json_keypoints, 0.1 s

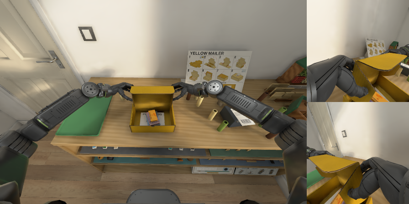R 565 -99 185, -19 78 -60, 94 32 11, 47, tips 12 9 104, 17 68 105, 4 69 105, -10 68 103, -23 68 94. L 562 105 186, -17 -78 -60, -95 29 -12, 48, tips 11 -8 104, 18 -69 105, 3 -68 106, -10 -68 102, -23 -69 92. Base. Head 0 49. Camera 133 0 620, 66 0 -75, 0 -100 0
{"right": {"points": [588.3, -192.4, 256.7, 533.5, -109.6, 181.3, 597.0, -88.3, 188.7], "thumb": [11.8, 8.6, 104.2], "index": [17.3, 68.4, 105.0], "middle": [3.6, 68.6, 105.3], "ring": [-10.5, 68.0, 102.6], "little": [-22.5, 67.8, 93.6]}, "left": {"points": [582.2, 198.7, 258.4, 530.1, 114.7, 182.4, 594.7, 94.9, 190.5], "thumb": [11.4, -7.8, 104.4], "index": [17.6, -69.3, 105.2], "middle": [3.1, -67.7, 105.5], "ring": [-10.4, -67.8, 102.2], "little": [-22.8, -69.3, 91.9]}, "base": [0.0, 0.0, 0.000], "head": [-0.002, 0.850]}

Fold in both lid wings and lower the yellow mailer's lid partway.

{"right": {"points": [549.8, -193.4, 242.7, 530.5, -103.1, 165.4, 548.7, -96.8, 170.8], "thumb": [15.8, 50.6, 91.2], "index": [17.3, 46.4, 101.0], "middle": [3.6, 57.6, 103.3], "ring": [-10.5, 63.7, 102.6], "little": [-23.4, 65.8, 91.5]}, "left": {"points": [542.8, 198.9, 243.9, 510.9, 112.8, 161.9, 560.6, 97.0, 177.2], "thumb": [13.4, -23.8, 103.4], "index": [17.6, -60.3, 105.2], "middle": [3.1, -63.6, 104.5], "ring": [-10.4, -62.8, 102.2], "little": [-22.8, -64.3, 91.9]}, "base": [0.1, 0.2, 0.000], "head": [-0.003, 0.847]}
